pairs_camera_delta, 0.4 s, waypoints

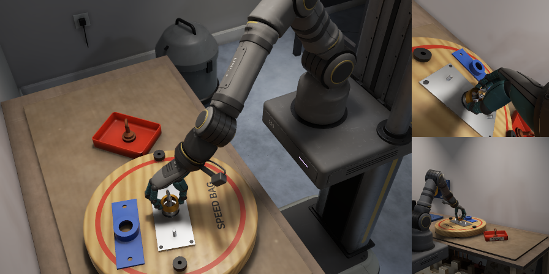R -79 138 980, 2 71 70, -98 15 -12, 32, tips 13 14 105, 18 58 106, 4 59 106. Base. Camera 1752, -2 -71 -70

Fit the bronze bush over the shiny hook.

position x=-2 y=+4 z=+5 rotation rx=+0.0 ry=+0.3 rz=-0.3 grip=-15 thumb thumb_x=+1 thumb_y=+10 thumb_z=-1 index index_x=+0 index_y=-6 index_z=-1 middle middle_x=+0 middle_y=-5 middle_z=-1 | base forward=+0 left=+0 turn_left=+0.0
